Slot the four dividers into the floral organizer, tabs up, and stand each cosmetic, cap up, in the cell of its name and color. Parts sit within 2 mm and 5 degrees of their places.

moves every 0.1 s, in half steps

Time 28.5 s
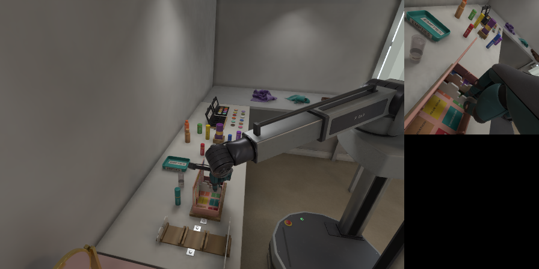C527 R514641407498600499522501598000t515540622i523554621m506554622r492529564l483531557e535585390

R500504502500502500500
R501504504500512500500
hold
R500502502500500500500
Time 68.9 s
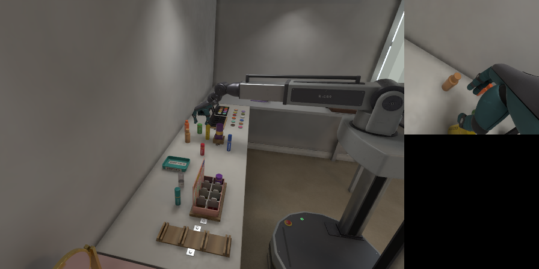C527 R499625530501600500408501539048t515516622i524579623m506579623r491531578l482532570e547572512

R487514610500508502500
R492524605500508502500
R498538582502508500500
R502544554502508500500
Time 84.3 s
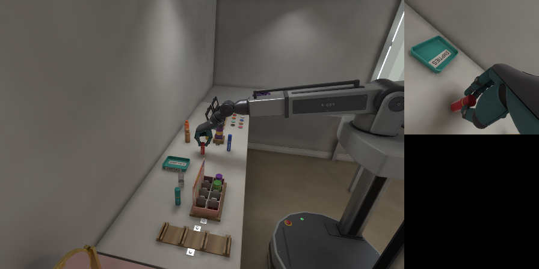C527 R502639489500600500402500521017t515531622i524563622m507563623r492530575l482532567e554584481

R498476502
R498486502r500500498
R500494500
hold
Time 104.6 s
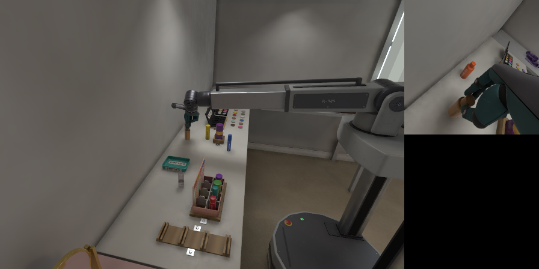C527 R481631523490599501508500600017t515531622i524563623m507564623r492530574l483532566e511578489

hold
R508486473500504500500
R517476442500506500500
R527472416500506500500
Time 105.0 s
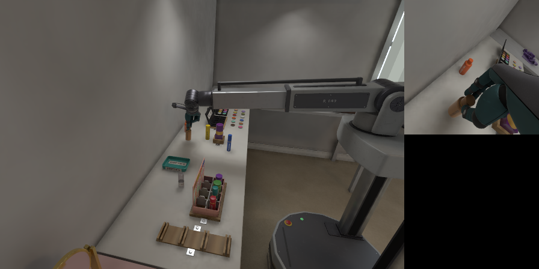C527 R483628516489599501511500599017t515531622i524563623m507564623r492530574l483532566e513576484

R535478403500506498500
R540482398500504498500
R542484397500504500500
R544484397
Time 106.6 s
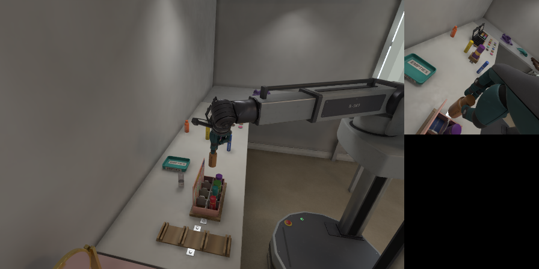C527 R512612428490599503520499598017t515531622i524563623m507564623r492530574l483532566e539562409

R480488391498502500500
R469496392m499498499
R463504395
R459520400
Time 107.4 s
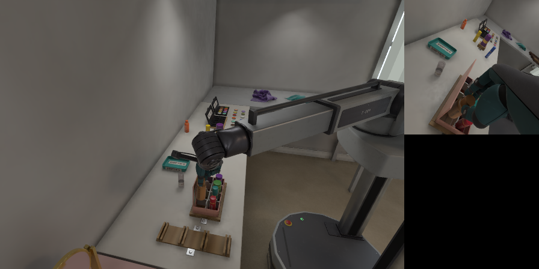C527 R501622393490599504522498598017t515531622i524563623m506563623r492530574l483532566e526569375

hold
R500500502
hold
hold
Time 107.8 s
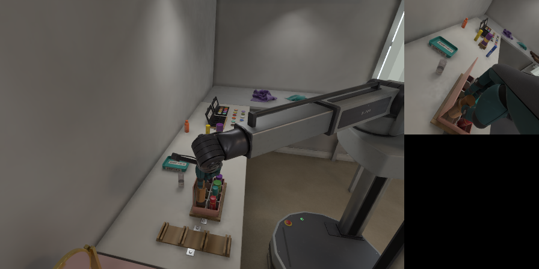C527 R501622393490599503522499598017t515531622i524563623m506563623r492530574l483532566e526571375

hold
hold
R499498504
hold
hold
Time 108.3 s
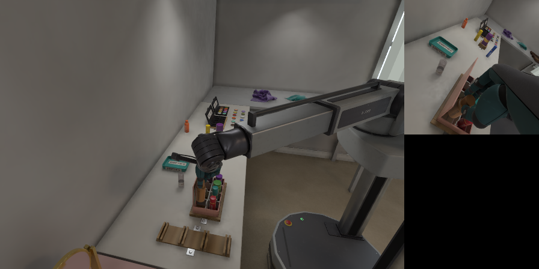C527 R501622393490599503522499598017t515531622i524563623m506563623r492530574l483532566e525571375

hold
R498514502498500498500
R497530503t499503500
R497542503498500498500
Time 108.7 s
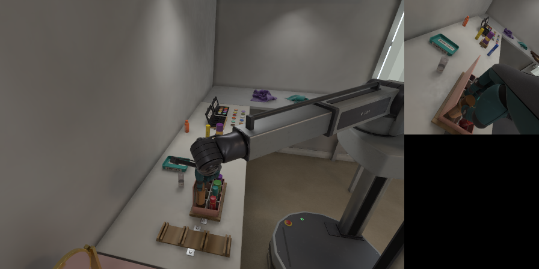C527 R500626393491600503522499598017t515531622i524563623m506563623r492530574l483532566e525573375

R500546502
R500542502t500503499i500499500
R500530502t501502499m501499500
R500516502m501500500
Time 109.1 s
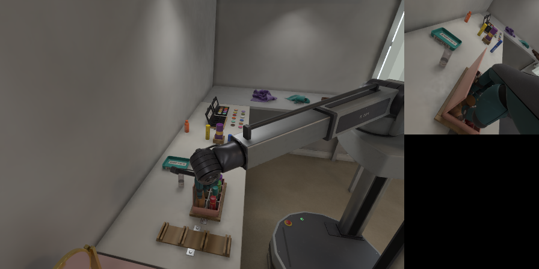C527 R500634393492600503522499598017t514531622i524562623m506563623r492530574l483532566e524580375

Rr499500500l500500501
Rt500501500i500499500m499500500r499500500
Rt499500500i500501500r501500500l501500500
Rt499499500m499501500r501500500l501500500
Rt500499500i500501500
Rt500498500i500502500m500502500
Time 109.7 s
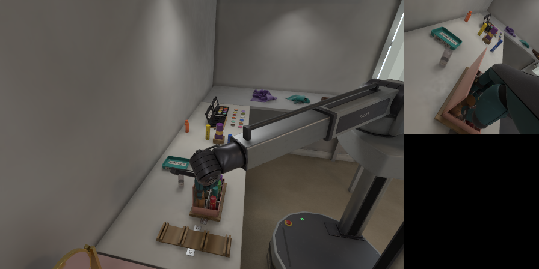C527 R500634393492600503522499598019t514530622i524564623m505564623r492531574l483532566e524581375

Rt500496500i500503500m500503500
Rt500496500i500506500m500504500r499500501l500500501
Rt501497500i500504500m501503500r499500502l500501502
Rr499501503
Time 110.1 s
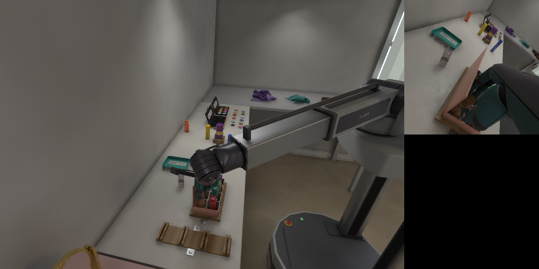C527 R500634393492600503522499598027t514526622i524569623m506568623r492530575l482532567e524581375

Rt501500500l500501502
Rl500500502
Rl500500502
hold
Rl500500502
R500494502
R502472502
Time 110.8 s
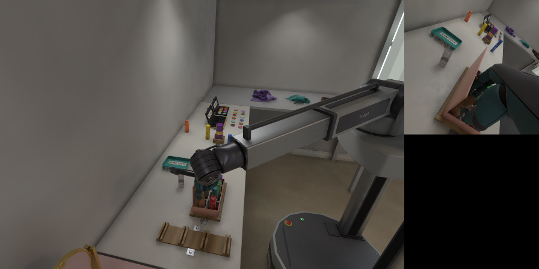C527 R500634393492600503522499598028t515526622i524569623m506569623r491532578l482532570e524581375

R502448509t500499500i500501500m500501500
R509434533500498500500t500496500i500504500m500505500
R516432563502498502500t500492500i500508500m500508500
R523446589t500492500i500508500m500508500
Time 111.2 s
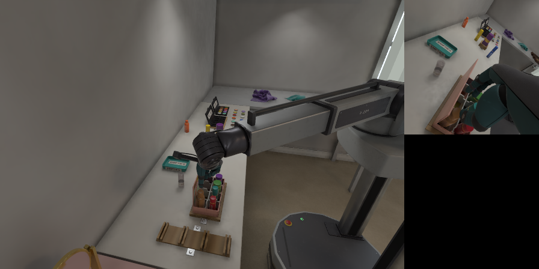C527 R502622400491600503521499598036t515523622i524573623m506573623r491532578l482532570e527570381

R521462603501498504500
R514480610
R509488613501498504500
R500494615
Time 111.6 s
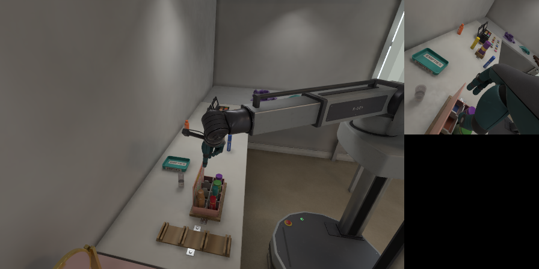C527 R505616422488599503519500598046t515517622i524578623m506578623r491532578l482532571e533565401

R496500614501498504500
R488504614503498505500
R482506613503498505500
R476508612501498504500
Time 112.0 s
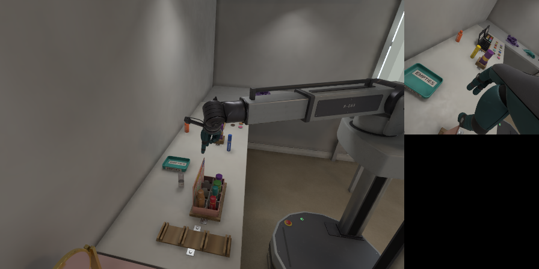C527 R503617445485599503518500598046t515517622i524578623m506578623r491532578l482532571e533566421

R473512611501498504500
R469512610503498505500
R467514609503498505500
R465514609501498506500
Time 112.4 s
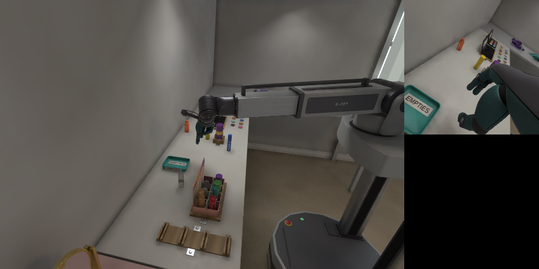C527 R496619468483598503516499599046t515517622i524578623m506578623r491532578l482532571e529568440

R463514608501498506500
R463514608501498504500
R465514609503498505500
R465514609503498507500
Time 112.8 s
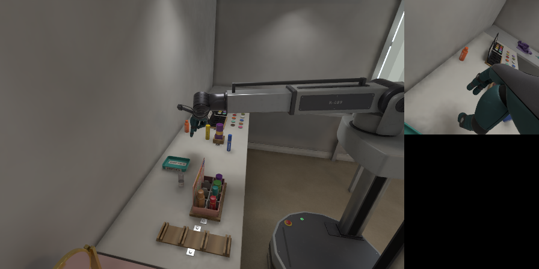C527 R488622491479598503515500599046t515517622i524578623m506578623r491532578l482532571e523571459

R467514607501498506500
R469514608501498504500
R471514610501496504500
R474514611501496506500
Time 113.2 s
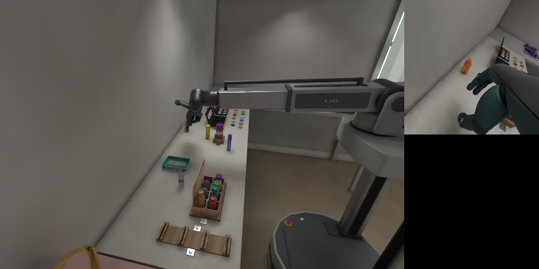C527 R482624513476597503513500599046t515517622i524578623m506578623r491532578l482532571e518574479

R478512612501498506500
R482512613503498505500
R485512611503498505500
R491512613501498506500
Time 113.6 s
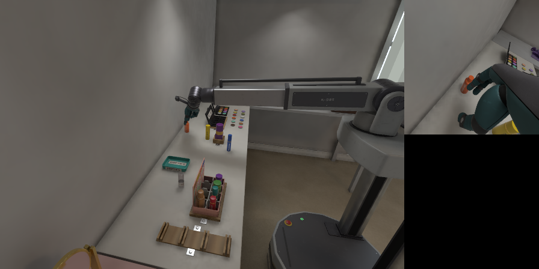C527 R478627536473596503511500599046t515517622i524578623m506578623r491532578l482532571e516577499

R495512610501498506500
R499512594501498506500
R501512574503496507500
R502508544
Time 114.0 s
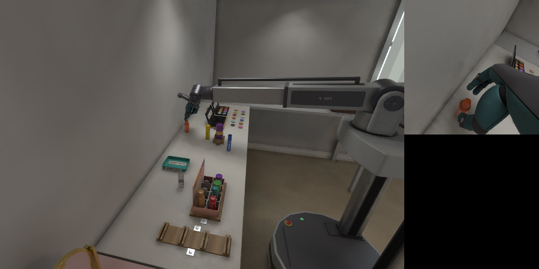C527 R477629556469595503509500600046t515517622i524578623m506578623r491532578l482532571e517579517

R501504515502500502500
R498500500
hold
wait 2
R500502498
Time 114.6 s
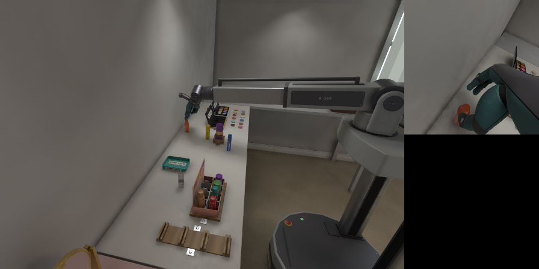C527 R477630558468595503509500600046t515517622i524578623m506578623r491532578l482532571e517580519

hold
R500500498
hold
hold
hold
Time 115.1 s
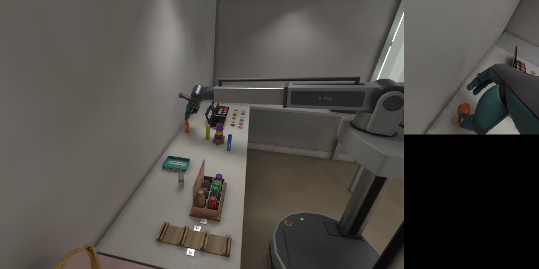C527 R477630558468595503509500600046t515517622i524578623m506578623r491532578l482532571e517580518

R500518500498500500500
R502534498
R502542500
R500540500
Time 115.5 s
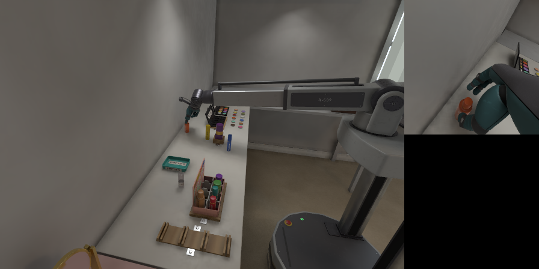C527 R477637558468595502509500600046t515517622i524578623m506578623r491532578l482532571e517585519

R500538500
R500534500
R500520500
hold
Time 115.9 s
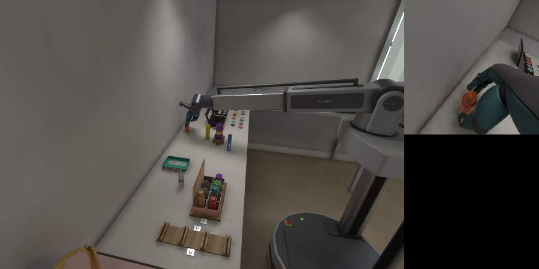C527 R478642558468595502509500600046t515517622i524578623m506578623r491532578l482532571e517591519

hold
Rt500504500i500496500m500498500
Rt500507500i500493500m500495500
Rm500491500
Rt500505500i500492500m500495500
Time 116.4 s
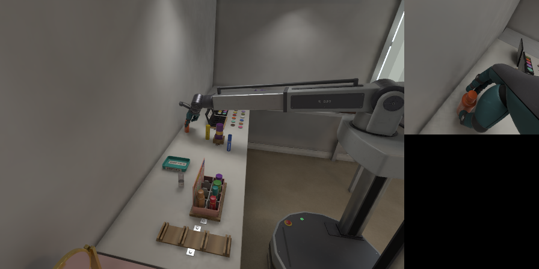C527 R478642558468595502509500600035t515523622i524572623m506573623r491532578l482532571e517591518

Rt500504500m500495500
Rt500504500m500496500
Rt500502499i499497499m500498499l501500500
Rt500503499m500498500r500499497l501500498
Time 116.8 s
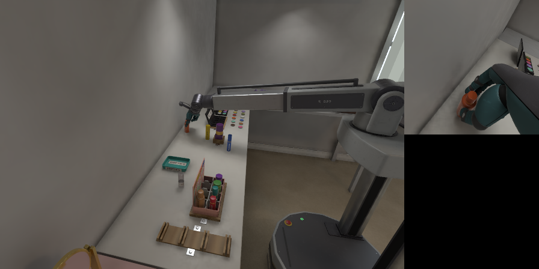C527 R478642558468595502509500600027t515526622i524567623m506568623r491532578l482532570e517591519

R500498500t500503499i499495500r500499496l501500497
R500488500i500496500m500498500r500499496
R500478500r500499497l501500498
R500474502
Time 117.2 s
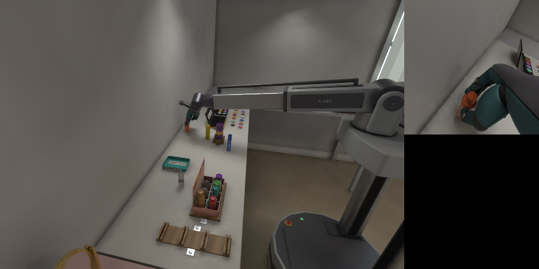C527 R478640558468595502509500600026t514526622i524566623m506567623r492531575l482532567e517589518

R500476502t501503499r500499498
R500484500
hold
hold
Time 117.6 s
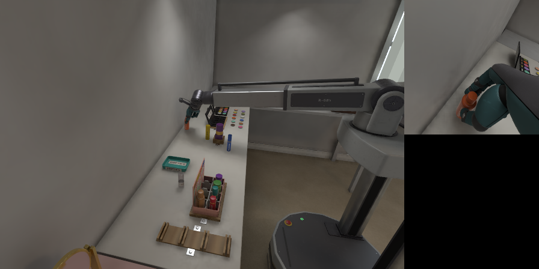C527 R478637558468595502509500600026t514526622i524565623m506567623r492530574l482531566e517586518

hold
R503494470500502500500
R506490438500504500500
R514488411500504500500
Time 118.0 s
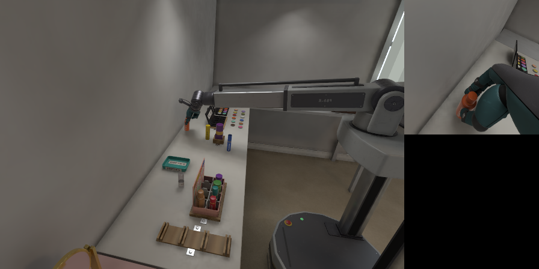C527 R479636549468595503510500599026t514526622i524565623m506567623r492530574l482531566e518585513

R521492400500504498500
R525494393500504498500
R529496394500504500500
R532494395500504500500
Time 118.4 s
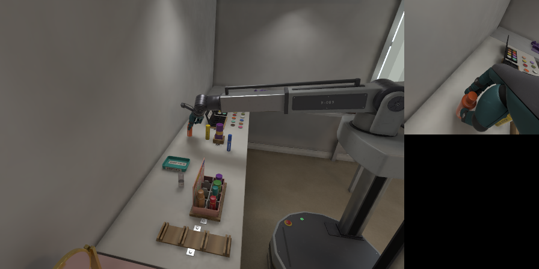C527 R485634527468595505513499599026t514526622i524565623m506567623r492530574l482531566e523584493

R534492397
R538492396498502498500
R540492398498502498500
R542490399498502500500
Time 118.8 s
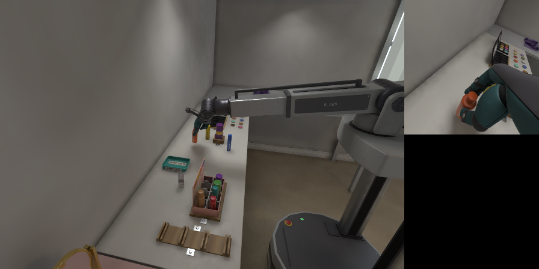C527 R493632505469595506515499599026t514526622i524565623m506567623r492530574l482531566e531582473

R543488401498502500500
R545486404
R545486402500502498500
R543484401500504498500
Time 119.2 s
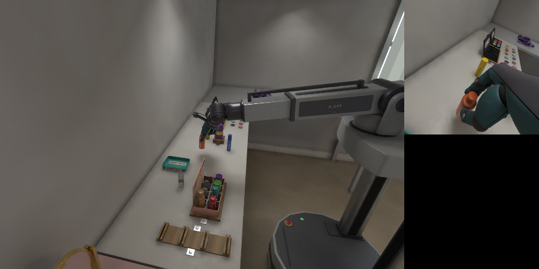C527 R503629485469595507517499599026t514526622i524565623m506567623r492530574l482531566e541579455

R541482401
R537480400498502500500
R533480399498502500500
R526478397498502498500
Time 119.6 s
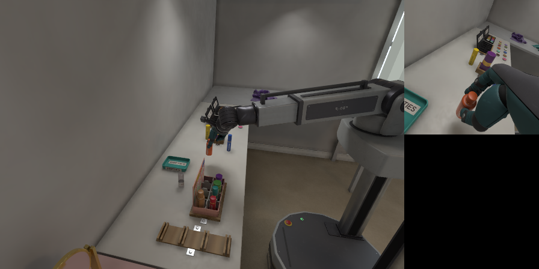C527 R511625463469595507519499598025t514526622i524565623m506567623r492530574l482531566e549576437

R518478395498502498500
R510480394
R502484392498502500500
R490488393
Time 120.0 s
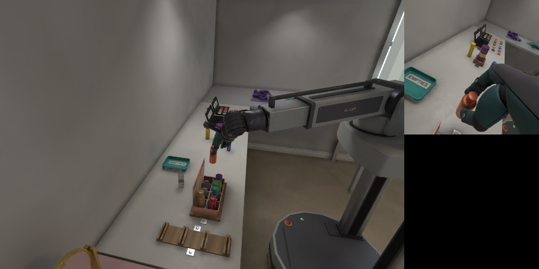C527 R514621441469595508520499598025t514526622i524565623m506567623r492530574l482531566e551573418

R480492393498502500500
R469502394
R465514402498502498500
R468532427
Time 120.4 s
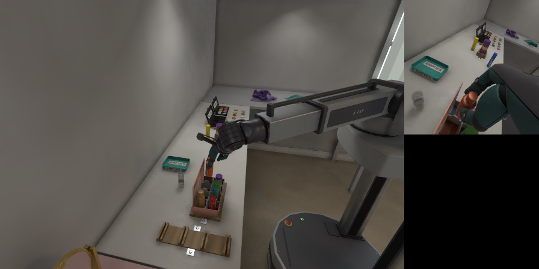C527 R508623419470595508522498598025t514526622i524565623m506567623r492530574l482531566e545573399

R476540453
R488528481
R495512495
hold
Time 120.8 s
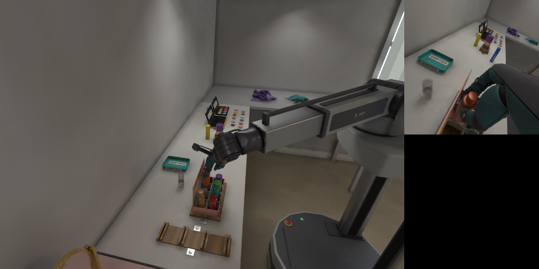C527 R506628415470595508522499598025t514526622i524565623m506567623r492530574l482531566e541578393

hold
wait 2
R499498504
R499498506
hold
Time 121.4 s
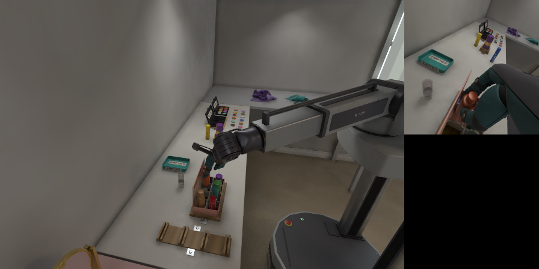C527 R506628415470595508521499598025t514526622i524565623m506567623r492530574l482531566e541578393

hold
hold
R500506502500504500500
R498512502498510500500
R498518502498516498500
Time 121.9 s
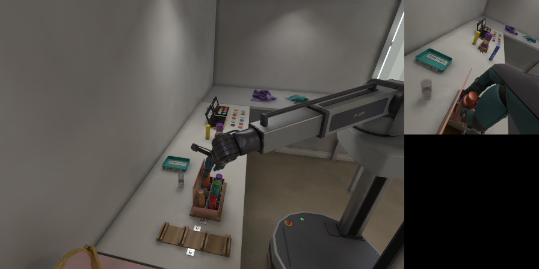C527 R505629415471595508526499597025t514526622i524565623m506567623r492530574l482531566e540579393

R498522502500520498500
R500526502500526500500
R500528502500530500500
R500530502498532500500
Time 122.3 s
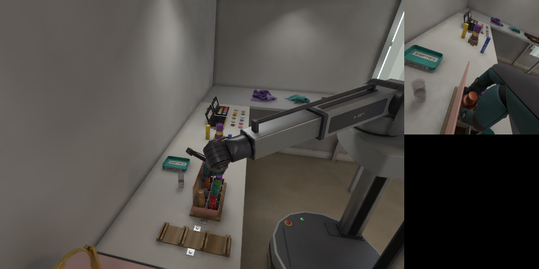C527 R506635416473595514544499590025t514526622i524565623m506567623r492530574l482531566e534583392

R498528502498530500500
R498524502500522500500
R500518502500514500500
R500510500
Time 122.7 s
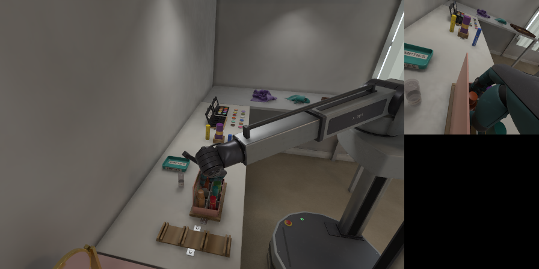C527 R505640416475595518557499582025t514526622i524565623m506567623r492530574l482531566e528588391

Rt501503500i500499500r500500499
R500500502t500501500
Rt500499500i500501500m500501500r499500500l499500500
Rr499500500l499500500
Rt500499500i500501500m500502500r500499500l501500500
Rt500499500i500502500m500502500r501500500l501500500
Rt500497500i500503500m500504500
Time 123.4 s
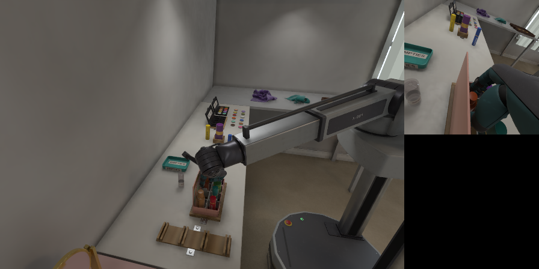C527 R505640416475595518556499583029t514524622i524567623m506569623r492530574l482531566e528588391

Rt500496500i500504500m500504500
Rt500498500i500506500r500501502l500501502
Rt501500500r499501503
Rl500501502
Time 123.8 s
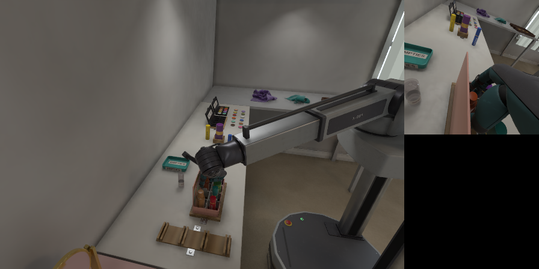C527 R505640416475595518556499583036t515522622i524573624m506573623r491531576l482532568e528588391

Rt501501500r499501502l500500503
Ri500500499
Rl500500502
hold
hold
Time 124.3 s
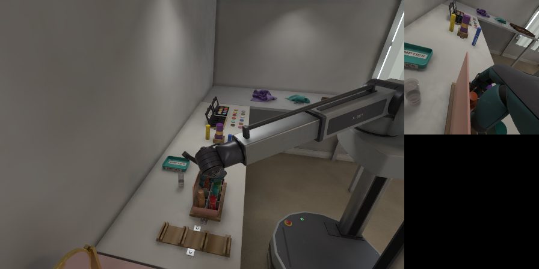C527 R505640416475595518556499583036t515522622i524573623m506573623r491532578l481532570e528588391

hold
R500472502
R501446504t500498500i500502500m500503500
R508440518498496498500t500497500i500503500
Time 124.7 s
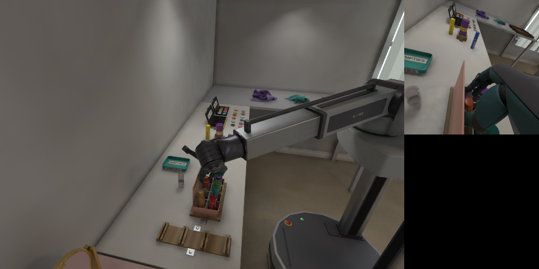C527 R506633416475595517556499583038t515521622i524574623m506574623r491532578l481532570e528583391

R514452536498490498500m500503500
R526466567499486496500
R536480594497484495500
R536492611497482495500
